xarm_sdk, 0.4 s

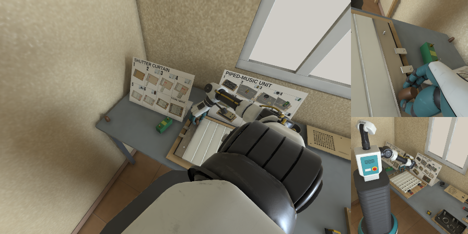R 316 -475 829, -1 0 -100, 42 91 0, 19, tips 15 31 124, 24 65 125, 6 65 125, -10 41 59, -21 40 53. Base. Head -42 54. Camera 43 -55 1542, 44 -39 -81, -67 -74 0
arm.set_servo_cartesian([315.6, -474.6, 828.6, -179.7, -0.4, 154.9])
arm.set_gripper_position(168)
arm.move_thumb(14.9, 31.2, 123.9)
arm.move_index(23.9, 65.2, 125.1)
arm.move_middle(5.7, 65.2, 125.3)
arm.move_ring(-9.8, 40.6, 58.5)
arm.move_little(-21.4, 39.8, 52.9)
base.move(0.0, 0.0, 0.0)
head.move(-41.9, 54.1)

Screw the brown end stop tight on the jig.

arm.set_servo_cartesian([315.9, -475.1, 829.1, -179.7, 0.3, 119.4])
arm.set_gripper_position(33)
arm.move_thumb(16.9, 51.1, 117.0)
arm.move_index(22.2, 55.1, 122.1)
arm.move_middle(5.4, 54.5, 121.3)
arm.move_ring(-9.8, 42.1, 55.7)
arm.move_little(-21.5, 41.3, 51.2)
